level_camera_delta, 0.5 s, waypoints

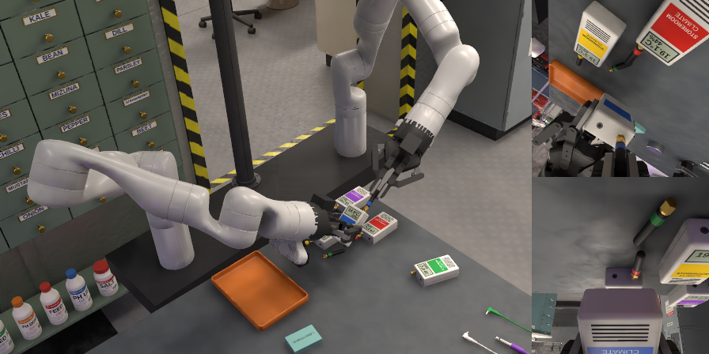R 78 874 982, 62 58 53, -65 0 76, 44. L 159 825 1035, -62 57 -54, 78 46 -42, 8. Camera 971, -6 60 80, 100 10 0

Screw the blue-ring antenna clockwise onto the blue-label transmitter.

R500500500500500500490 L500500500457539463492
